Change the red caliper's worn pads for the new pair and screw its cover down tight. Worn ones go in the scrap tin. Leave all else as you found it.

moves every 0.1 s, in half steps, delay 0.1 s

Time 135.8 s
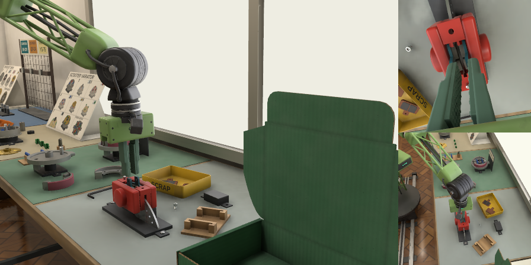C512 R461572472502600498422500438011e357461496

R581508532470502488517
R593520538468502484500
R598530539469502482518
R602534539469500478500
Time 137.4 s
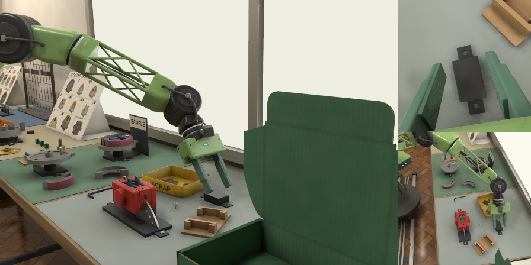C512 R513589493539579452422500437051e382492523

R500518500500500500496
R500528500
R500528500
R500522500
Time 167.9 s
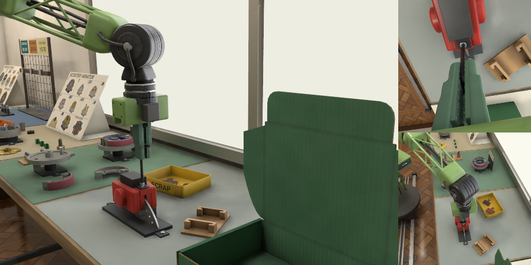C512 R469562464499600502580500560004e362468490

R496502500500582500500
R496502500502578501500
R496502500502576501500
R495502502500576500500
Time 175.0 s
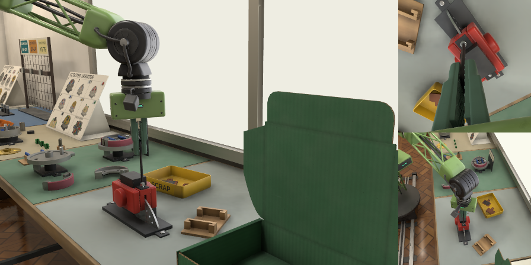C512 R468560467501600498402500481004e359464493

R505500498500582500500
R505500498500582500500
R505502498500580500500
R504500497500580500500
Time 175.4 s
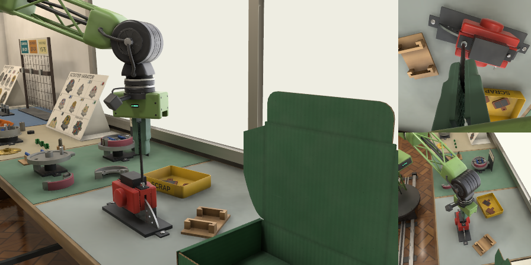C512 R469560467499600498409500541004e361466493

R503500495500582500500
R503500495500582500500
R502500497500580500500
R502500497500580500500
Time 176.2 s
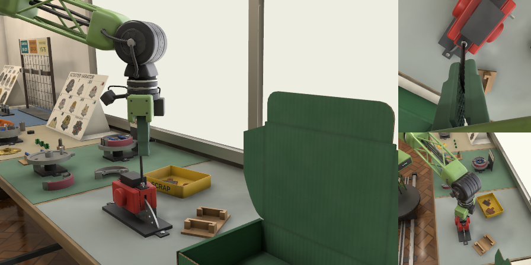C512 R470560465498600500500500600004e362468491

R497500496500576500500
R497500496501576498500
R497500498501578498500
R495500497500580500500
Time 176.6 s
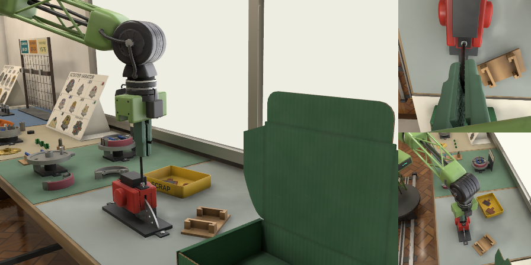C512 R469560464498600501561500579004e362468490

R497500498500580500500
R497500498500580500500
R495498497500580500500
R496500500500582500500
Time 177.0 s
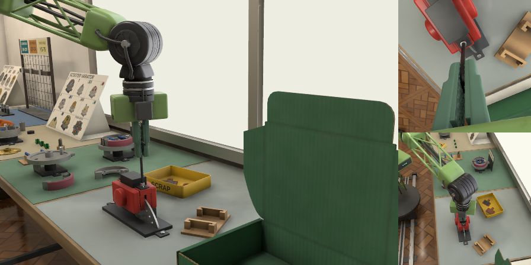C512 R468560464500600502595500530004e361467490

R496500500500582500500
R495500502500580500500
R495500502500580500500
R495500502500582500500
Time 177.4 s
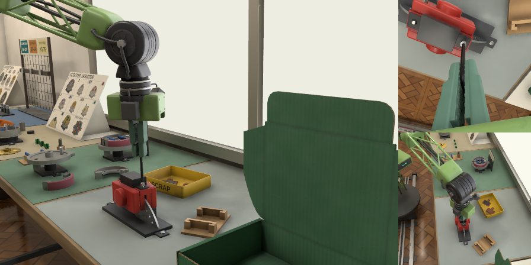C512 R468560464501600502597500477004e359465490

R496500503500582500500
R498500503500580500500
R497500505500580500500
R497500505500580500500
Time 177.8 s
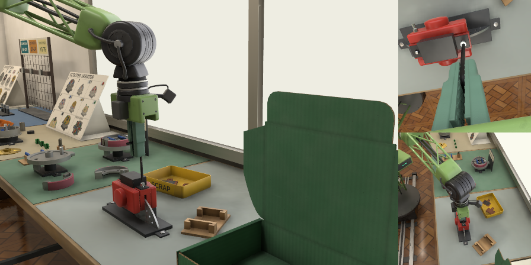C512 R467560464502600501561500421004e358464491

R498500503500568500500
R499498502500550500500
R499494502500520500500
R502490501500494500500
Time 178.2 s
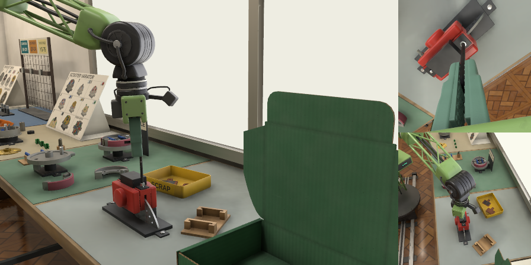C512 R466560465502600500516500401004e357463491

R500490500500488500500
R500492500
R500494500
hold
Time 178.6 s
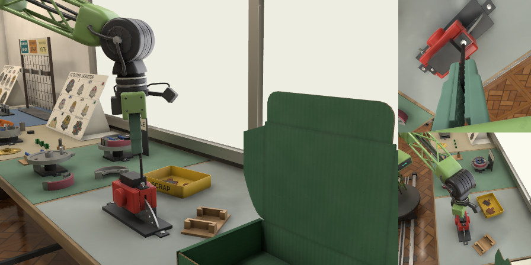C512 R466558465502600500519500402004e357462491

hold
R500500500500482500500
R501500498500460500500
R502500497500440500500
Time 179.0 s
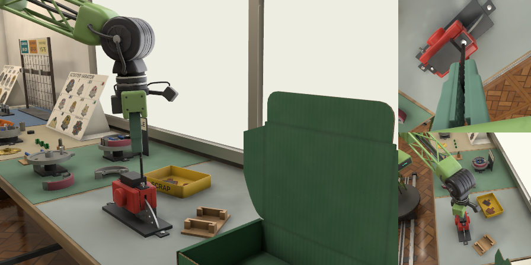C512 R466558465502600500524500403004e357462491

R503500495500426500500
R503500495500420500500
R502500497500420500500
R504500497500420500500
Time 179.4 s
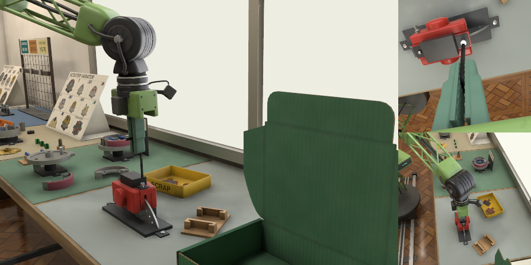C512 R467558464502600501569500428004e358463491

R504500497500418500500
R505500498500418500500
R504500500500418500500
R504502500500418500500
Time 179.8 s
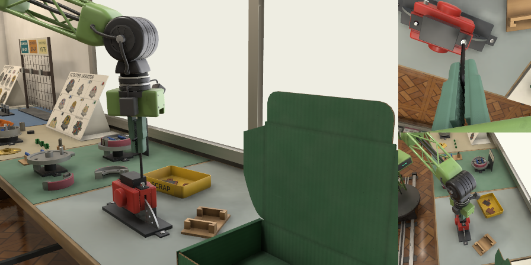C512 R468558464501600502598500481004e359465490

R504500500500420500500
R504500500500420500500
R505500503500418500500
R505500503500418500500
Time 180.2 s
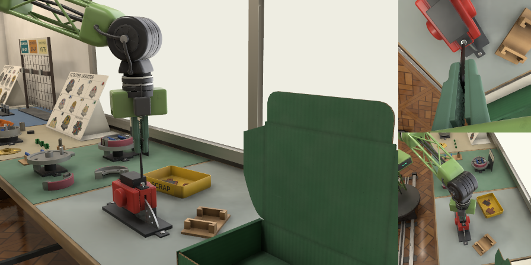C512 R469558464499600502592500540004e360466490

R503498504500418500500
R503500504500420500500
R502500505500420500500
R502500505500418500500
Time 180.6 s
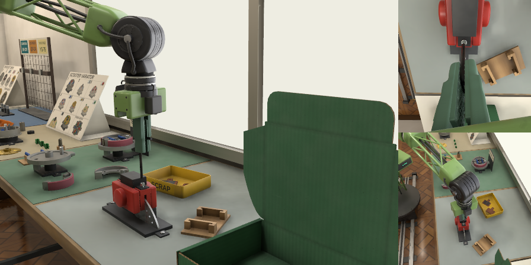C512 R469558464498600501552500586004e361467491

R500498504500418500500
R500500504500418500500
R500500504500418500500
R500500504500420500500
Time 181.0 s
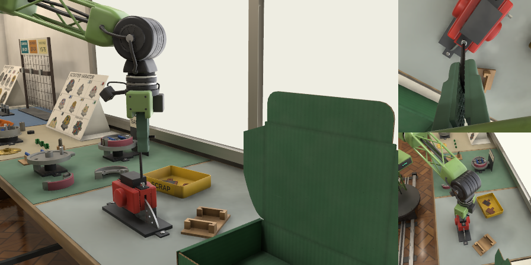C512 R469558466498600500493500600004e362467492

R498500503500420500500
R497500505500418500500
R495498504500418500500
R496500503500418500500
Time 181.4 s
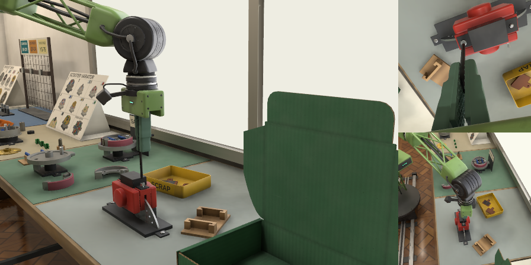C512 R469558467498600499437500578004e361466493

R497500501500420500500
R497500501498420499500
R495500502498418499500
R495500502500418500500
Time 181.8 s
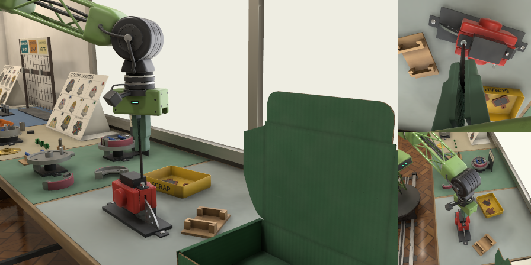C512 R468558467499600498404500527004e360465493

R496502500500418500500
R495500497500420500500
R495498497500422500500
R497500498500434500500
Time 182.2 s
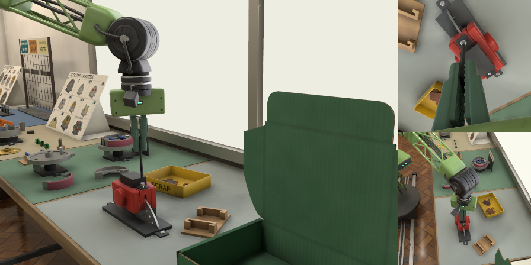C512 R467558467501600498406500467004e358463493

R498500499500450500500
R498498499500472500500
hold
hold
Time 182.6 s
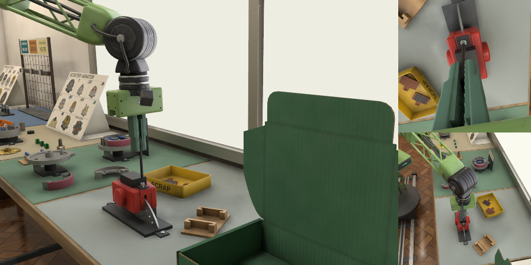C512 R467558467502600498424500434004e358462493

hold
R500502500
R500502500500504500500
R502502501500510500500
R503500504500534500500
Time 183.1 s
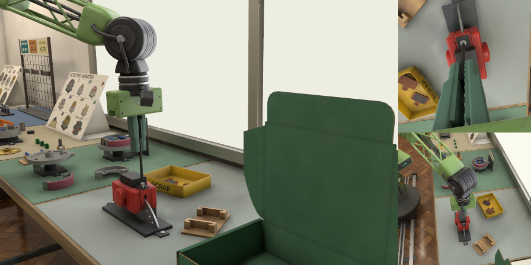C512 R467558467502600498424500435004e358462493

R503500504500558500500
R503500502500572500500
R504500500500578500500
R506502501500580500500
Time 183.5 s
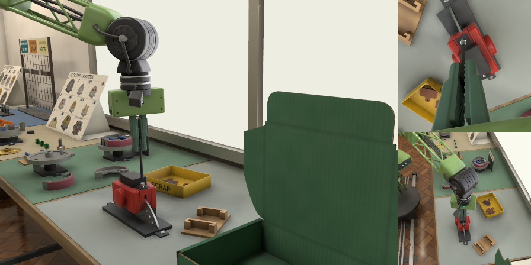C512 R467558467501600498405500468004e358463494

R504500500500580500500
R505500498500578500500
R504500497502576501500
R504502497502578501500
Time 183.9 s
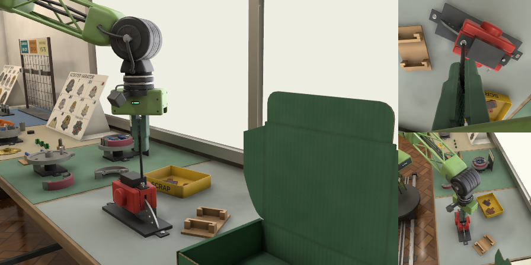C512 R468558467500600497404500526004e360465493

R504500497500580500500
R504498497500580500500
R505500496500582500500
R503502495500582500500
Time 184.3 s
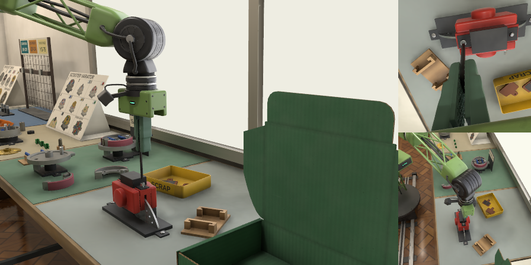C512 R469558467498600499435500576004e361467493

R502500497500582500500
R500498496500582500500
R500500496500580500500
R498500495500580500500
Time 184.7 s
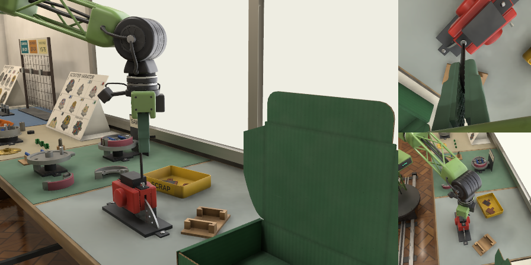C512 R470558466498600500491500600004e362468492

R498500495500582500500
R498500495500582500500
R497500496500582500500
R497500498500582500500
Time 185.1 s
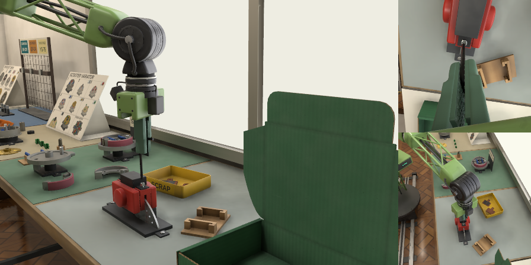C512 R469558465498600501543500590004e361468490

R497500498500582500500
R497500498500580500500
R495500497500580500500
R495500497500582500500
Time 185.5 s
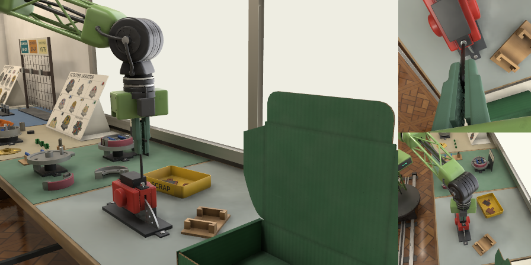C512 R469559464499600502591500543004e361467490

R496500500500582500500
R496498500500582500500
R495500502500582500500
R495500502500578500500
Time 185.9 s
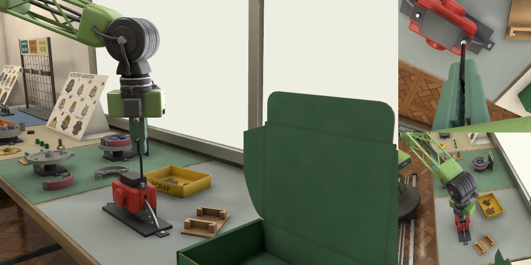C512 R468558464501600502598500482004e359465490

R496500503500574500500
R496500503500576500500
R496500503500580500500
R497500505500582500500
